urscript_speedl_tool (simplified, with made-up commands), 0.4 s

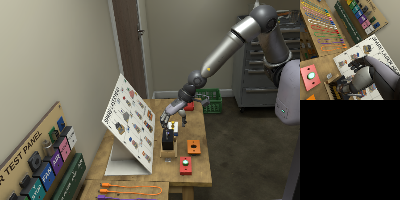R 43 564 772, 0 100 -1, -97 -1 -23, 57, tips 12 5 105, 18 74 105, 3 74 106, -11 74 102. Base. Camera 734, -5 49 87, 100 10 0

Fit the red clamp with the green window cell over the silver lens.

speedl(in_tool([0.120, 0.043, 0.093, -0.28, 0.19, 0.05]), a=5)
rq_move(76)
set_thumb([0.000, 0.000, 0.000])
set_index([0.000, 0.000, 0.000])
set_middle([0.000, 0.000, 0.000])
set_ring([0.000, 0.000, 0.000])
set_base([0.000, 0.000, 0.000])
